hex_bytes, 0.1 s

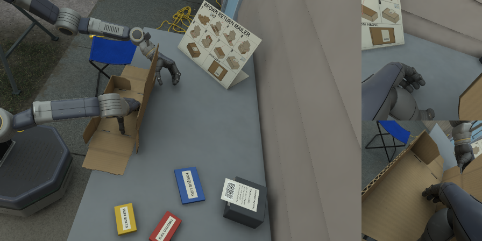R -84 829 645, 16 99 0, 16 -2 99, 96, tips 16 -12 122, 22 105 124, 4 106 126, -12 107 122, -28 104 103. L 65 796 847, 17 55 -82, -98 1 -20, 48, tips 15 -15 125, 21 -78 126, 4 -78 125, -12 -78 122, -28 -81 109. Base. Camera 1663, 12 77 62, 99 -15 0

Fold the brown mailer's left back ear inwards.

8008008008008008001618008008008008008008008008008008008008008008007E08727D27BA8098367F2800800800800800800800800800800800800800800800800800800
